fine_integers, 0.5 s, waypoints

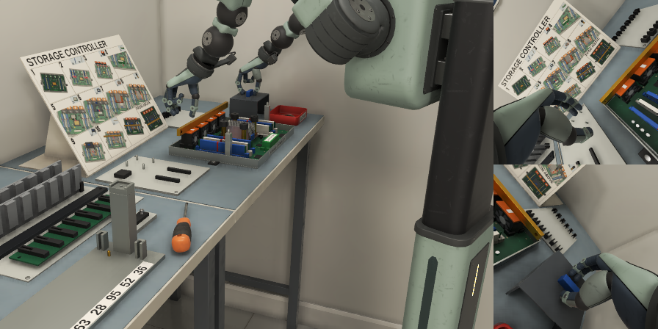R 674 -248 77, 1 0 -100, 93 35 1, 28, tips 12 19 104, 20 60 105, 5 59 105, -8 34 56. L 519 176 124, 0 -1 -100, -94 -34 0, 32, tips 13 -17 105, 20 -62 105, 5 -62 105, -8 -34 55. Base. Camera -434 1052 481, 61 -71 -36, -75 -66 2
67360,-24844,7718,17822,25824,79,2764,1245,1915,10419,1983,5957,10515,510,5921,10507,-824,3351,5598,51881,17569,12415,25620,-18030,84,3205,1290,-1722,10487,2025,-6176,10507,527,-6197,10507,-824,-3351,5506,0,0,0

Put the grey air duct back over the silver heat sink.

67371,-24867,7706,17827,25823,79,1222,1254,2632,10421,1985,5184,10519,508,4961,10512,-823,3354,5627,51905,17561,12402,25618,-18028,79,3209,1317,-1670,10447,2020,-6171,10509,539,-6203,10501,-822,-3351,5516,-14,-11,0
